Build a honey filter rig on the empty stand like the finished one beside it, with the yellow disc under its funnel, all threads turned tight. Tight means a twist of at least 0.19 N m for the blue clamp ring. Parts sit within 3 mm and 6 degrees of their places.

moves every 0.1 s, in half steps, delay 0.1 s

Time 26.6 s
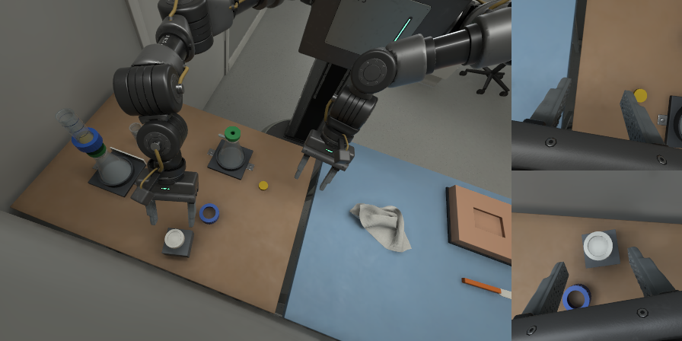C563 R471641282497587450400500506072e477583377 L550640312475588460416500554060e616543331

L442558530484574517500
R502500499 L453566533487572519500
L463570532489568520500e547594440
L471564529493562519500e554600442
L480552525496550516500e552594451
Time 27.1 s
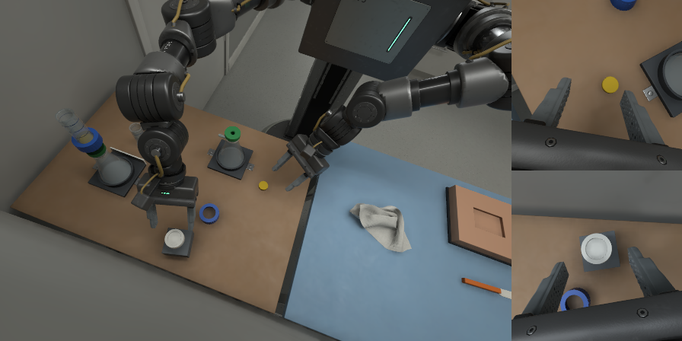C563 R471642282497586450400500506072e478584377 L538652319446580473455500589060e620556323

L488534516497534511500e542574467
L495518510498518507500e528544481
Le514520492
hold
hold
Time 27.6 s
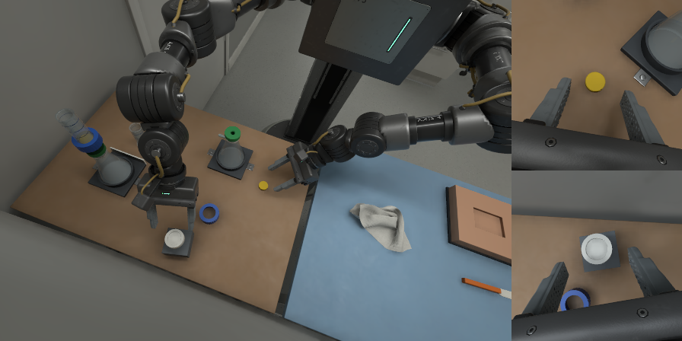C563 R471642282497587450400500506072e478584377 L535660323434574486480501598060e628571316

hold
R500522485
R500542473
R501554468
R500546473
